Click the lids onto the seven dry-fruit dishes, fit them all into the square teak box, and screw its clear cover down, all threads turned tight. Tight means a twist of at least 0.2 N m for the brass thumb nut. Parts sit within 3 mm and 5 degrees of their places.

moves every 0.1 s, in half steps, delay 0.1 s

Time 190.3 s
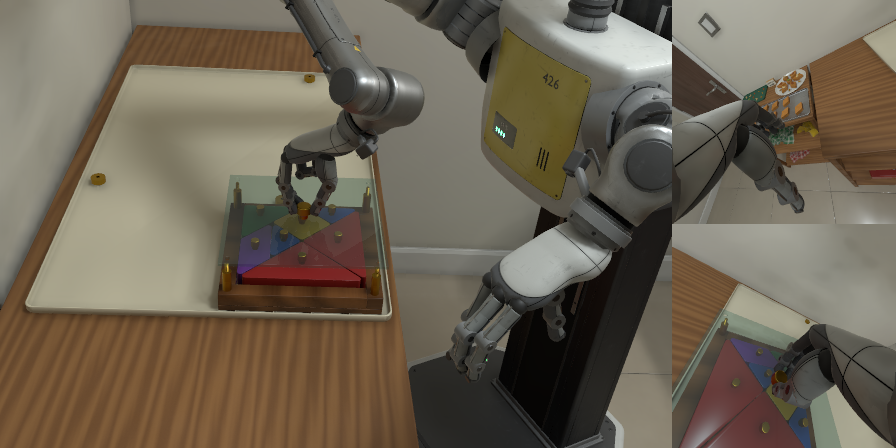C535 R497672507496600498405497531013t516534634i526564636m506562635r489546560e484584565 L554644403500600500590500544103t509510633i525388635m506387635r489387631e666583415

R501498504t501529489
R501500506500500502500t501529489
R501504506t500529488i496478490
R501506506t500529488
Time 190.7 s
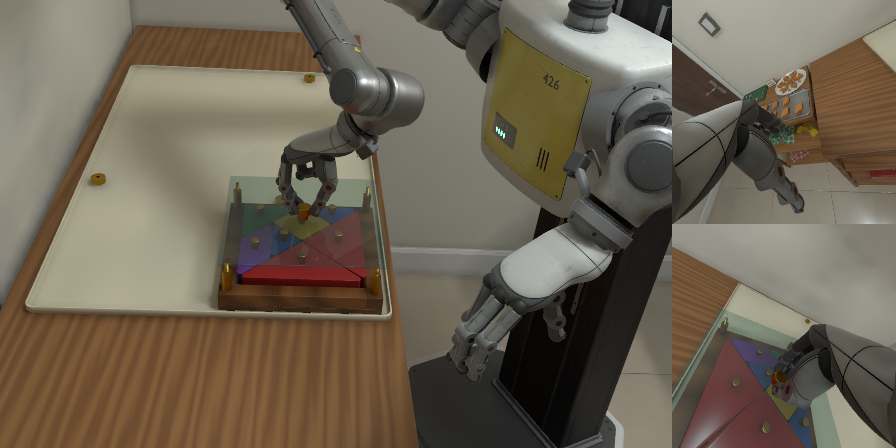C535 R497673507496600498405496531013t516534634i526564636m506562635r489546560e484584565 L554644403500600500590500544103t509510633i525388635m506387635r489387631e666584415

R499508504500502500500t500529488
R499508504t500529489
R501510504t500529489m500492497
Rt500529489
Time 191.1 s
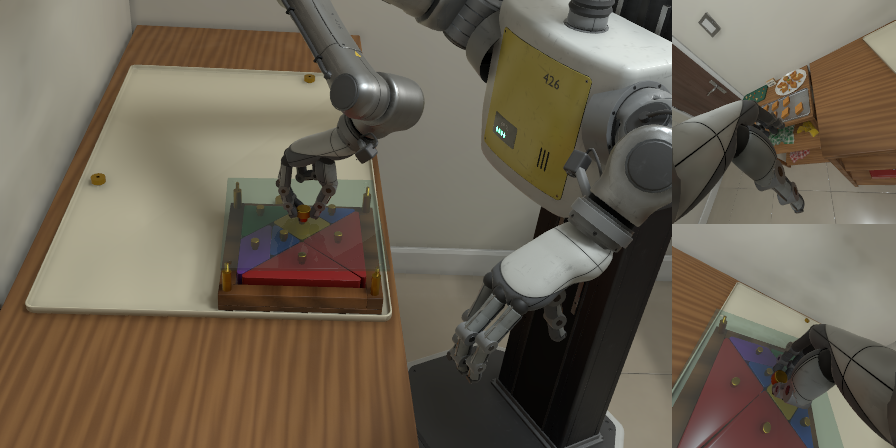C535 R496674508495600498405496532013t516533634i528563636m506562634r489546560e484585564 L554644403500600500590500544103t509510633i525388635m506387635r489387631e666583415

Rt500529489
Rt500529489
Rt500529489
R500504502t501529489
R500494502t501529489
R502484502t501529489
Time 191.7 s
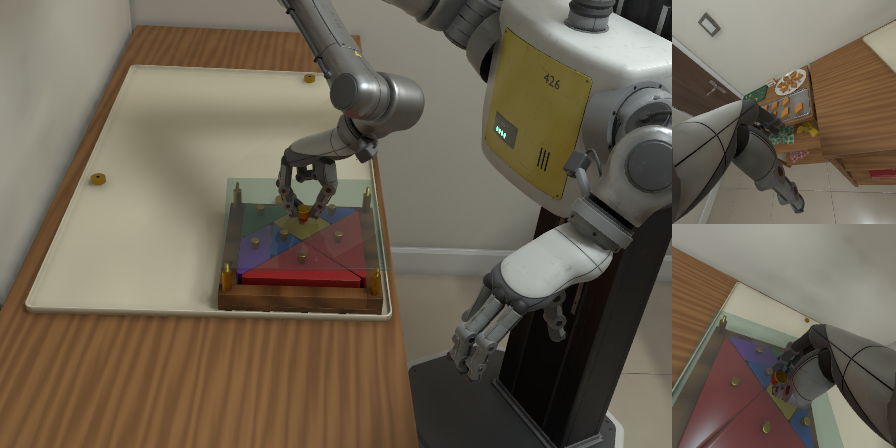C535 R496674508495600498405496532013t516533634i528563636m506562635r489546560e484585564 L554644403500600500590500544103t509510633i525388635m506387635r489387631e666584415

R502476502t501529488i494478490
R501478504t501529488
Rt501529489
R502494502t501529489i490478490m500494497
